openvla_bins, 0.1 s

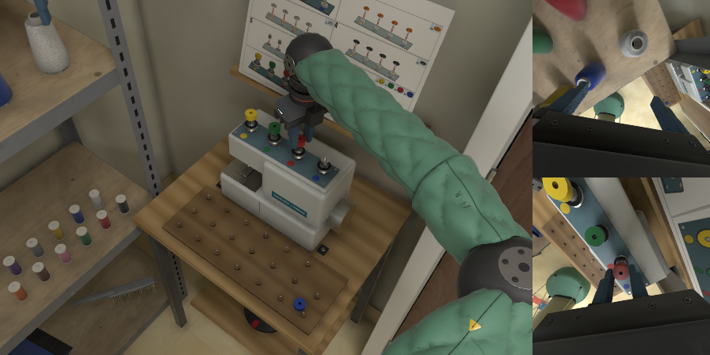R 72 -81 1016, -2 62 78, 85 -40 35, 26. L -422 -261 784, -2 63 78, 100 -4 6, 110. Camera 1715, 2 -63 -78

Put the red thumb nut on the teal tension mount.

128 128 128 128 139 143 44 128 128 128 128 128 128 255
